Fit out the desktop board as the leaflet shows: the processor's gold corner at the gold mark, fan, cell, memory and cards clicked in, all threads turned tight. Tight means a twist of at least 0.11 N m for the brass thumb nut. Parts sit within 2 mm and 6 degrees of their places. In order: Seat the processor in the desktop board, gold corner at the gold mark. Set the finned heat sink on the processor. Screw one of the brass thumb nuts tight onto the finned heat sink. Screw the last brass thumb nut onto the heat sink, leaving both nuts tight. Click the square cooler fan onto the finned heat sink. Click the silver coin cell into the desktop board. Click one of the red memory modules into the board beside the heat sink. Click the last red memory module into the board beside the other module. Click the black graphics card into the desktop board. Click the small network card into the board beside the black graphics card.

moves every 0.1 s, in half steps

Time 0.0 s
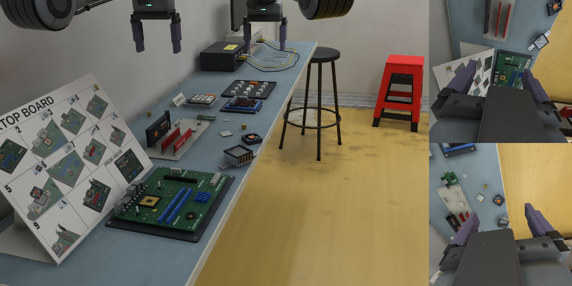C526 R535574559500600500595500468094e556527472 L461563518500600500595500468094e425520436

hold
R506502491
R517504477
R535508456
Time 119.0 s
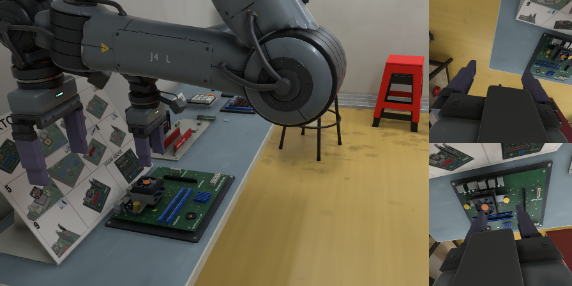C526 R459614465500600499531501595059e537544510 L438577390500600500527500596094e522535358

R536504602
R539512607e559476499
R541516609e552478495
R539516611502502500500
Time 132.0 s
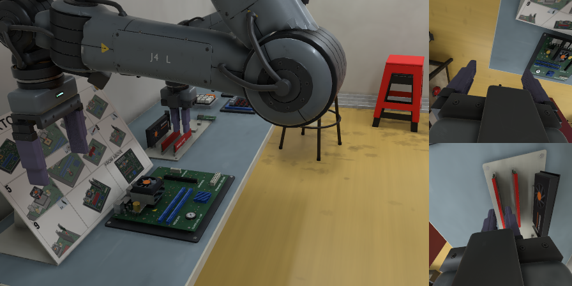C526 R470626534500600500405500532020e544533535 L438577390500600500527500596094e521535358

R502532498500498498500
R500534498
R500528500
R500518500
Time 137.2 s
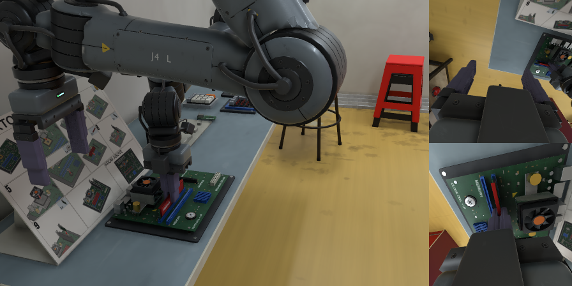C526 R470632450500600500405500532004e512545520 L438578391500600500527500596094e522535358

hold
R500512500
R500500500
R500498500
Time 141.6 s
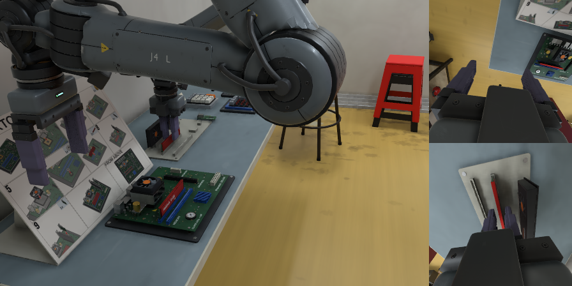C526 R461634537500600500405500532020e529530547 L438577390500600500527500596094e521535358

R500510498
hold
hold
R500500500500500500480
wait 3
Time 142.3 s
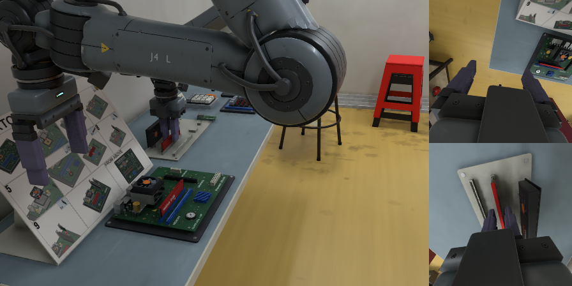C526 R461635537500600501405500532019e529531546 L438577390500600500527500596094e521535358

hold
hold
hold
hold
R500470498
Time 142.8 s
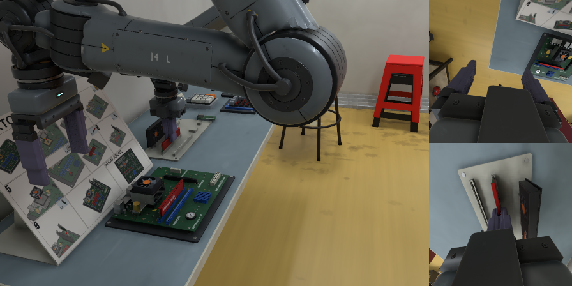C526 R461635537500600500405500532004e529530546 L438577390500600500527500596094e522535358

R501440494
R508428479500510500500
R515432462498524500500
R519450453498550500500
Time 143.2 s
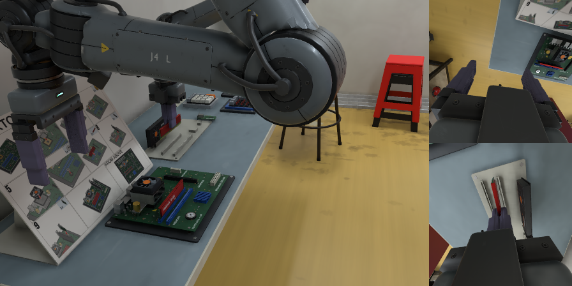C526 R462620533500600500408500540004e533528548 L438577390500600500527500596094e521535358

R522468447500576500500e532528449
R523478433500586500500e533536431
R525482419500586498500e529536420
R523486411500582498500e526534411
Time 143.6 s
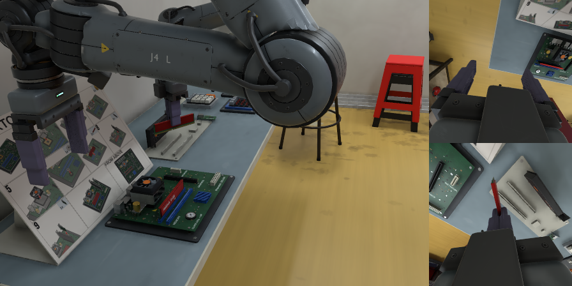C526 R467614519500600500448500585004e540535534 L438577390500600500527500596094e521535358

R518490404500578500500e528532401
R513494409500580500500
R509498416500584500500
R506500422500586500500
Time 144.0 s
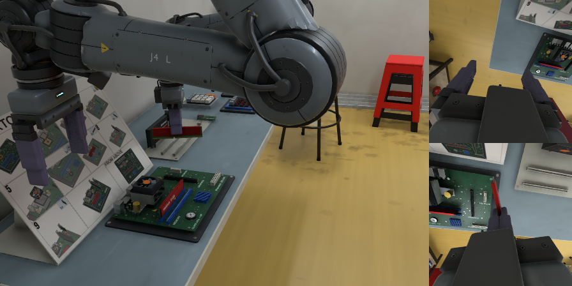C526 R471613499500600500507500600004e547540513 L438577390500600500527500596094e521535358

R506498424500586500500
R505498428500586502500
R505500430500584502500
R506500432500584502500
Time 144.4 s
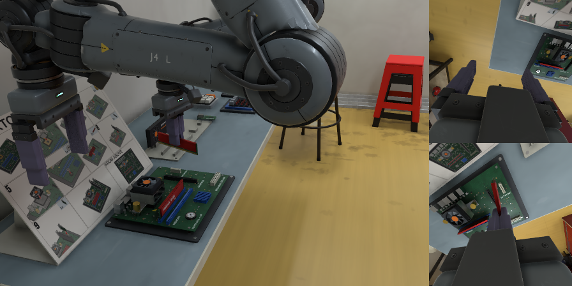C526 R472613482501600500567499575004e550538514 L438577390500600500527500596094e521535358

R504500432500586502500
R504502436500586500500
R503504438498586500500
R505506440500586502500
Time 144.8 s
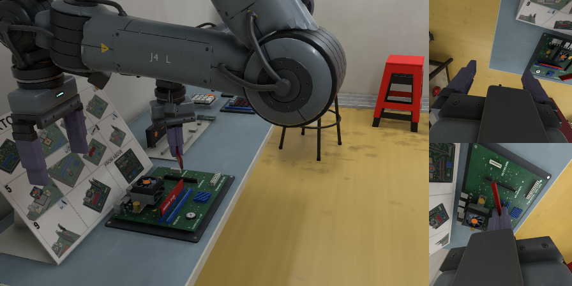C526 R473613468500600500598500518004e545539519 L438577390500600500527500596094e521535358

R504510444500582502500
R502520443500564500500
R506530436498542500500
R504544444500520500500
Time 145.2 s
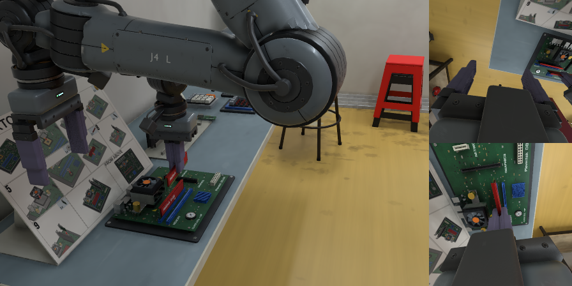C526 R474618455500600500595500470004e535543519 L438577390500600500527500596094e521535358

R503554460
R502548478
R501536492
R500520500
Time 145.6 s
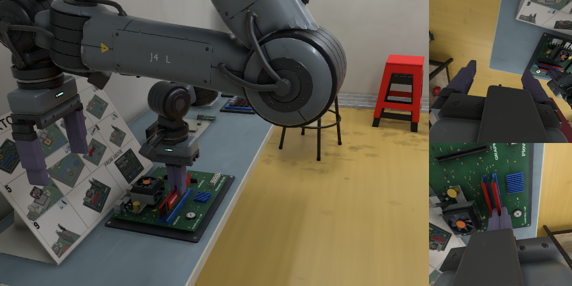C526 R475628449500600500595500468004e531545514 L438577390500600500527500596094e521535358

hold
hold
hold
hold
R502506500
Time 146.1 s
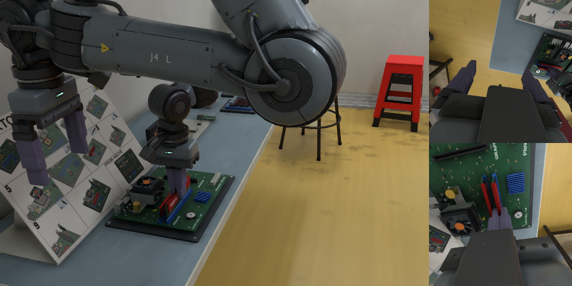C526 R475629449500600500595500468004e531545513 L438577390500600500527500596094e521535358

R502516500500500502500
R500520500
R500522502
R500528502
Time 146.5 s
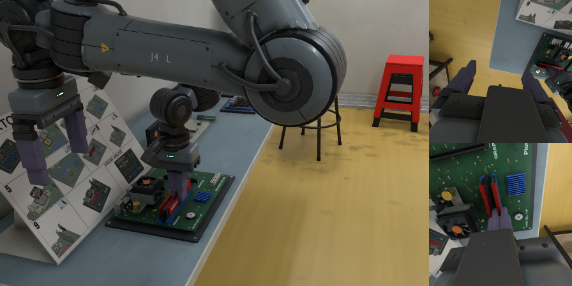C526 R475631449499600500595500468004e531545512 L438577390500600500527500596094e521535358

R500534502
hold
R502526502
hold
hold
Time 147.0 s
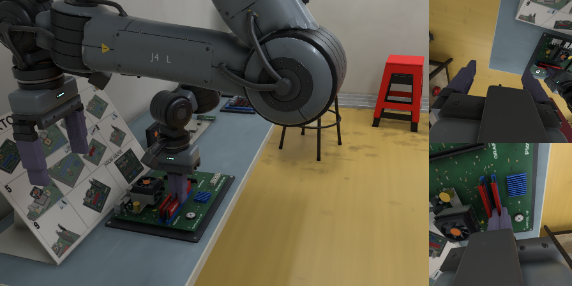C526 R475632449499600500595500468004e531545512 L438578391500600500527500596094e522535358

R500512502
R500500502
R500498502
hold
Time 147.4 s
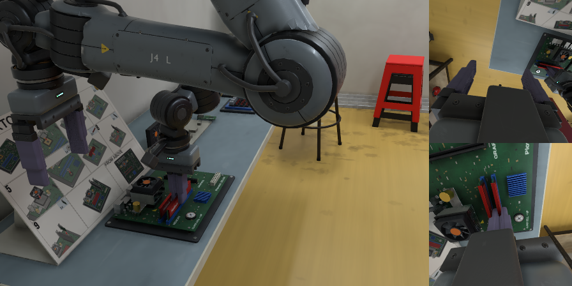C526 R475632449499600500595501468004e531546512 L438578390500600500527500596094e521535358

hold
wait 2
R500500502500500500510
R500500502500500500505
hold
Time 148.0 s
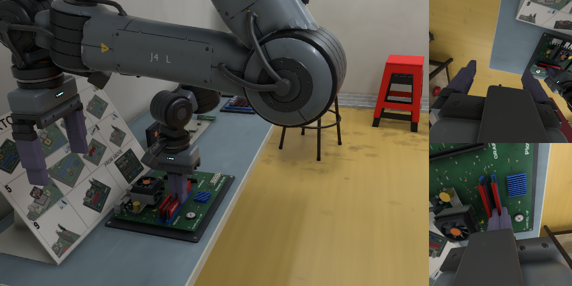C526 R475632449499600500595501468011e531545512 L438577390500600500527500596094e521535358

hold
R500496502
R498470502
R499444504
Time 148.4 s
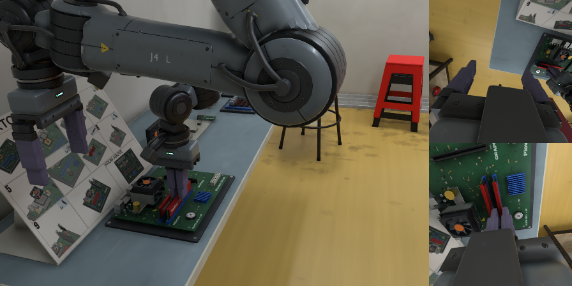C526 R475628449499600500595501468009e532545513 L438577390500600500527500596094e521535358

R496436522
R489442547500500500521
R480460578
R473480601
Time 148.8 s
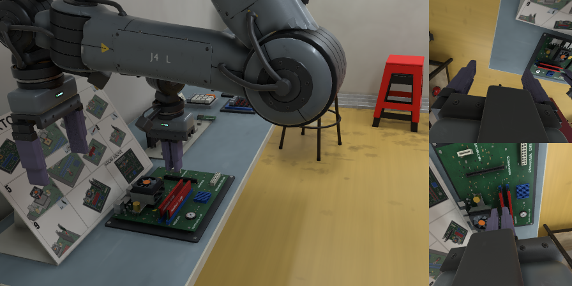C526 R471617462499600499595501468009e538542518 L438577390500600500527500596094e522535358

R471492613
R469498614
R468502616
R468500618502500500500
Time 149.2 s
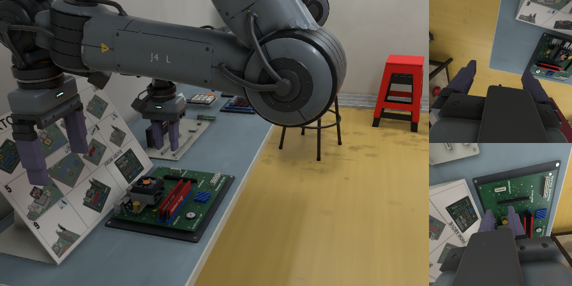C526 R465616488499600499595500468030e551539505 L438577390500600500527500596094e521535358

R470500620
R468500620
R468500618
R466500616502500498500
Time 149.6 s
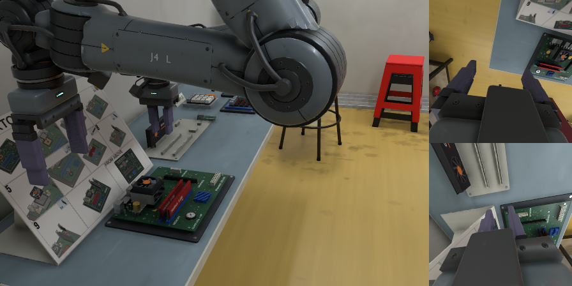C526 R459616514500600500595500468030e545542488 L438577390500600500527500596094e521535358

R466500616
R466498616
R473498601
R477500583e440514530
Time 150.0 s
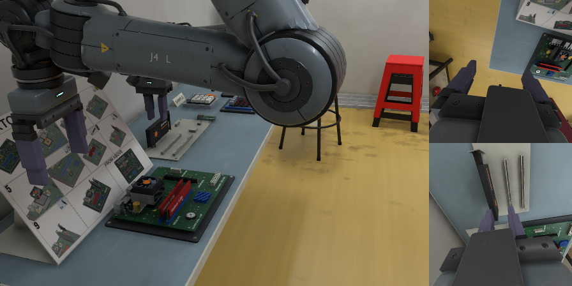C526 R453616535500600500595500468030e528547487 L438577390500600500527500596094e522535358

R484500556e460508529
R492498533e481504517
R498500510e493502507
Re500500502
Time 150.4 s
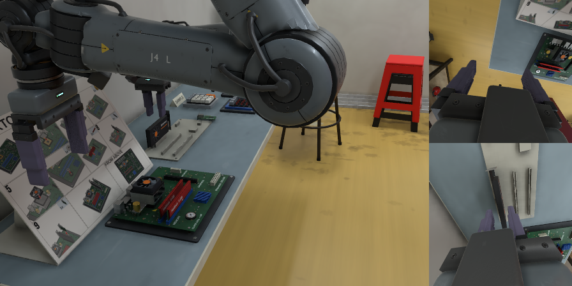C526 R451616543500600500595500468030e522549491 L438577390500600500527500596094e521535358

hold
R498500500
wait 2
R500500500
hold
R500504500
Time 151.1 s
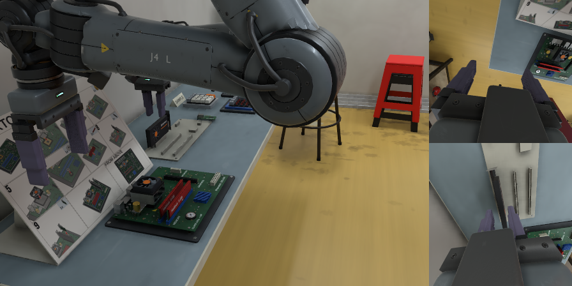C526 R451616543500600501595500468030e522548491 L438577390500600500527500596094e521535358

R500520500
R502538500
R502544500
R502540500
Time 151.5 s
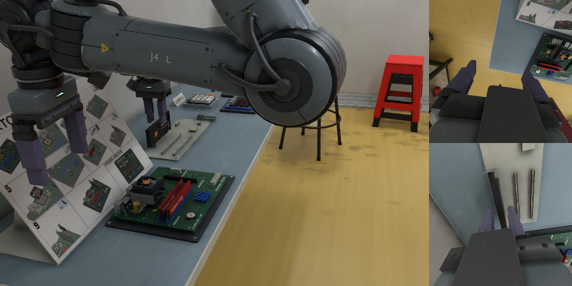C526 R451623543500600501595500468030e523548495 L438577390500600500527500596094e521535358

R500528500
R500516500
hold
hold
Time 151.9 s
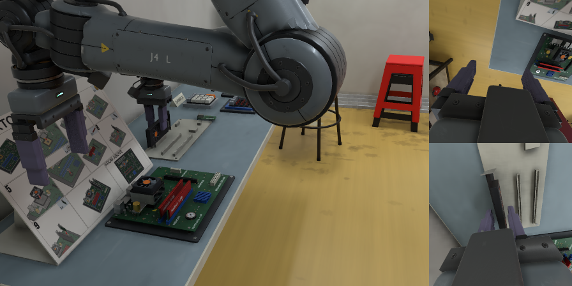C526 R451627543500600501595500468030e523548497 L438577390500600500527500596094e521535358

R500500500500500500470
hold
hold
hold
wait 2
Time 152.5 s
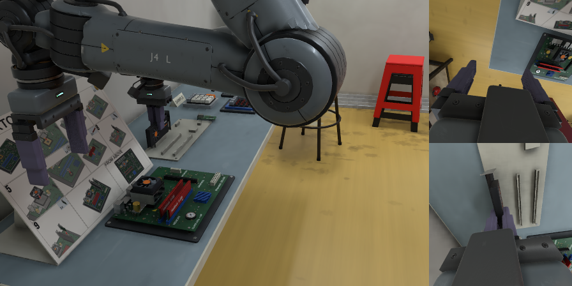C526 R451627543500600501595500468012e523548497 L438577390500600500527500596094e521535358

hold
hold
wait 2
R501470496
R506442489500498500500
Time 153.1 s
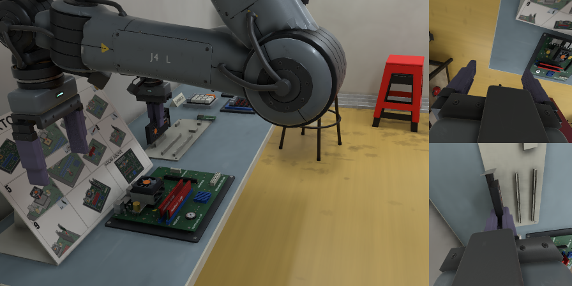C526 R451623543500600501595500468012e523548495 L438577390500600500527500596094e521535358

R522434467498486500500
R536442448498468500500
R545454431500442500500
R551464422500422500500
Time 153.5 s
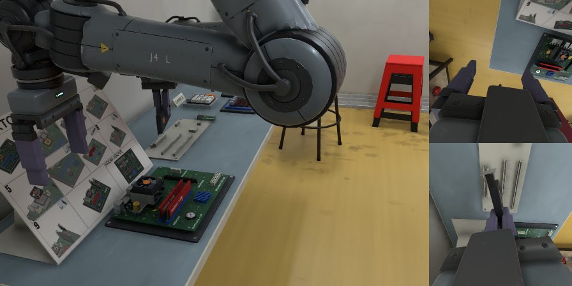C526 R459611530500600500600500501012e530546483 L438577390500600500527500596094e521535358

R553470412500418500500
R551474402500422500500e573470477
R540480392500426500500e579472513
R529488389500428500500
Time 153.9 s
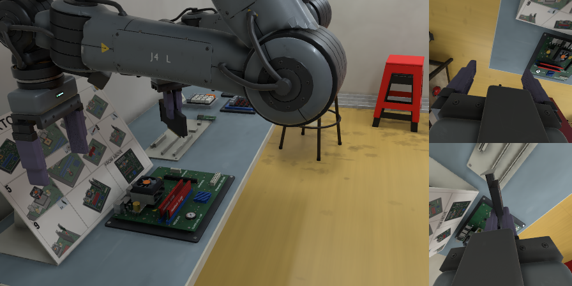C526 R469606508499600501583500556012e547540480 L438577390500600500527500596094e521535358

R518496389498422500500
R511506394498418500500
R505520405498428500500
R506534422498444500500
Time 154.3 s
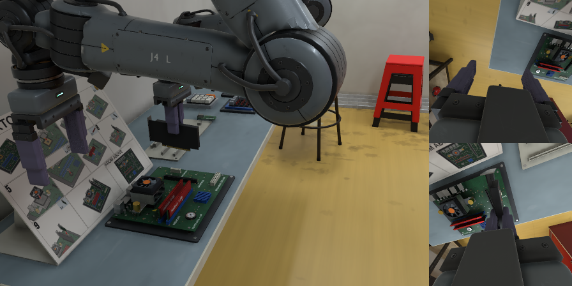C526 R472608487499600501540500591012e554538504 L438577390500600500527500596094e521535358

R506552444498468500500
R507564465
R505556487
R503542496
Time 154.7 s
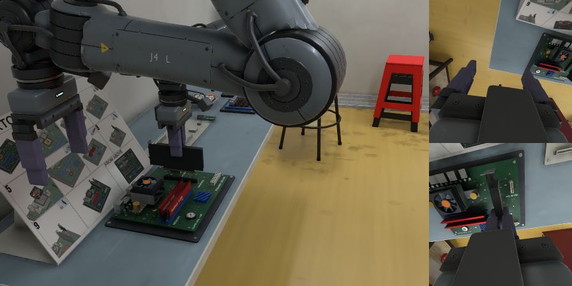C526 R473619479499600500532500595012e542538526 L438577390500600500527500596094e521535358

R500522502
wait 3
R500500500
hold
hold
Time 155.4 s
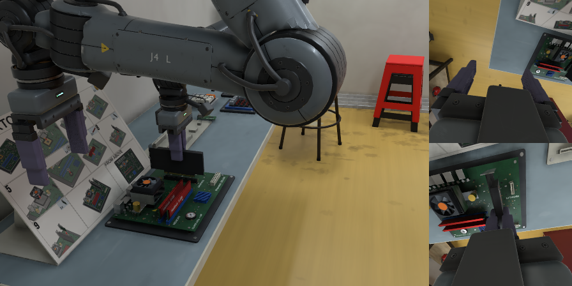C526 R473621480499600500532501595012e540538528 L438577390500600500527500596094e521535358

R500510500500500498500
R500518500
R500522500
R498522502
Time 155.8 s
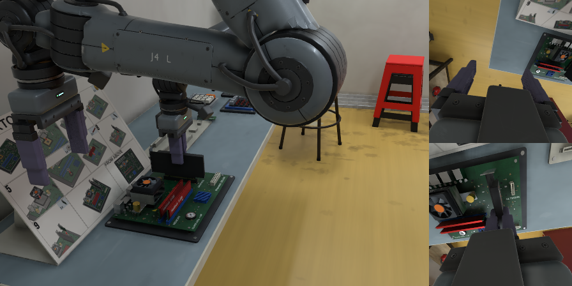C526 R473624480500600500532500595012e539538529 L438577390500600500527500596094e521535358

R498528502
R498534502
hold
hold
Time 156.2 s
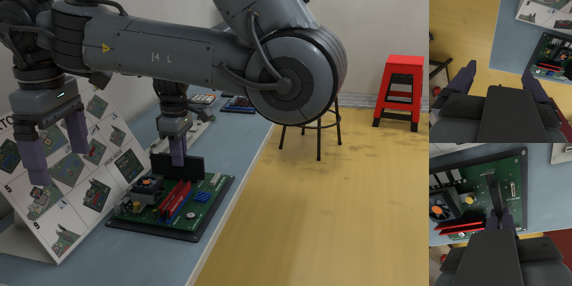C526 R473625480500600500532500595012e538538529 L438578391500600500527500596094e522535358

hold
R498512502
R498500502e495500507
R498496502e495498505
Re498498502
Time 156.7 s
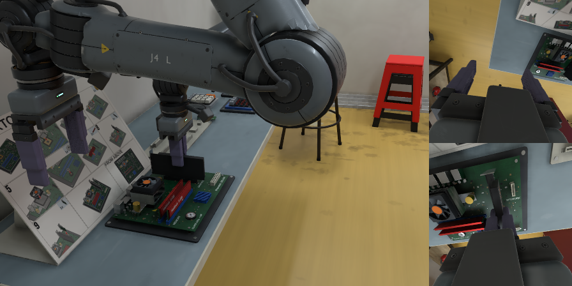C526 R473625480500600500532500595012e537538530 L438577390500600500527500596094e521535358

hold
hold
R498498502
R498500502500500500512
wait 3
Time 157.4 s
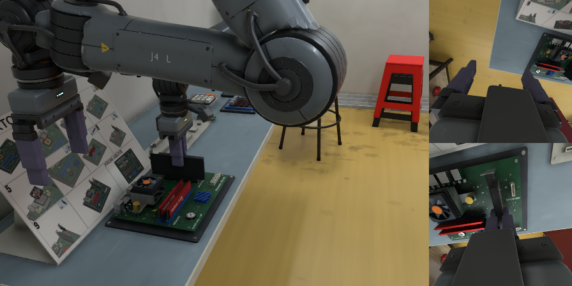C526 R473625480500600500532500595012e537538530 L438577390500600500527500596094e521535358

hold
hold
R502496498
R502472498
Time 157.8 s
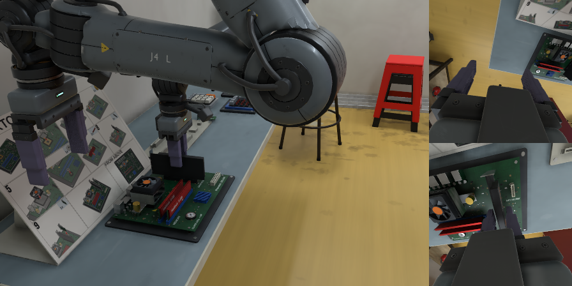C526 R473624480500600500532500595024e537538530 L438577390500600500527500596094e521535358

R502444500
R504430509
R510428524500496500504
R520448546501480494500e568498342
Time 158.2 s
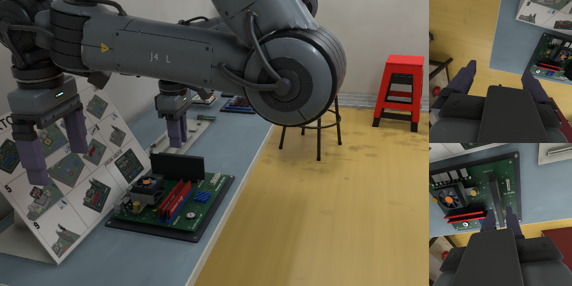C526 R474610482500600499531501595024e550538514 L438577390500600500527500596094e521535358

R531472565503462486500e541494310
R541486575501456482500e506490326
R539498595501456482500e475496380
R534510612503456482500e456508439
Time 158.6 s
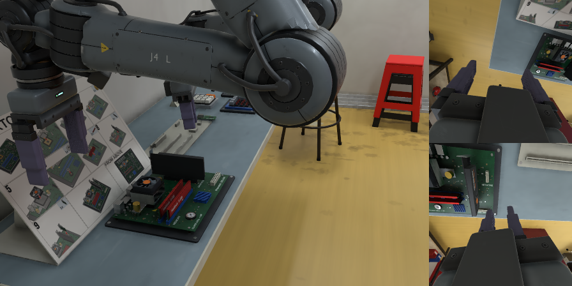C526 R480606496509600500506499600028e553537478 L438577390500600500527500596094e521535358

R523518618505452483500e459522501
R510522620508448481500e468528553
R503524625510444481500e478526596
R498524622511442482500e498512632
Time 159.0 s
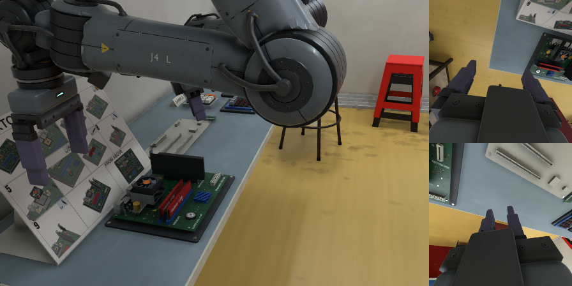C526 R485611521521597510468497595028e545542486 L438577390500600500527500596094e522535358

R496524609513442484500e510496656
R498522601515446484500
R497520593514450488500
R496518589514452490500e502432677
